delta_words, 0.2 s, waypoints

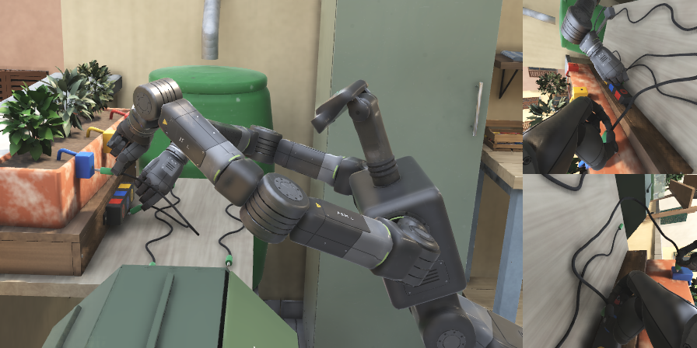R -260 558 1493, -62 77 14, -10 10 -99, 0, tips 17 37 106, 19 51 109, 6 45 62, -11 43 56, -22 42 51. L -287 427 1321, -60 79 -10, -2 -14 -99, 0, tips 18 -37 107, 20 -52 108, 6 -45 62, -10 -43 56, -22 -41 51. Base. Camera 600, 1 30 95, 100 -4 0

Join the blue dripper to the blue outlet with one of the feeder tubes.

R right 11 down 2 near 24 tipnear 3 cw 5 tipleft 1 open 1t501508496i502491494m500500501r500500500l501499501 L right 8 up 2 near 2 cw 1t502484490i503515490m500501500r500500500l501501501
